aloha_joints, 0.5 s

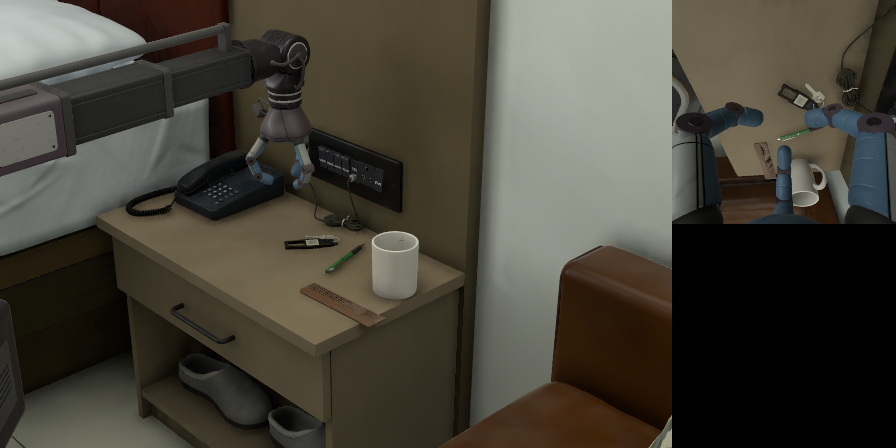R joints 42 166 151 0 -90 39, 612 -505 632, 0 0 -100, 16 -99 0, 50, tips 0 -33 134, 28 17 134, -28 17 134. Torso joints 398. Camera -1244 -699 1431, 90 5 -43, 5 -100 -1
[0.732, 0.166, 0.151, -0.001, -1.574, 0.677, 0.35, 0.000, -0.033, 0.134, 0.028, 0.017, 0.134, -0.028, 0.017, 0.134, 0.398]

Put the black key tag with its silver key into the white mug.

[0.732, 0.166, 0.151, -0.002, -1.574, 0.677, 0.35, 0.000, -0.033, 0.134, 0.028, 0.017, 0.134, -0.028, 0.017, 0.134, 0.340]
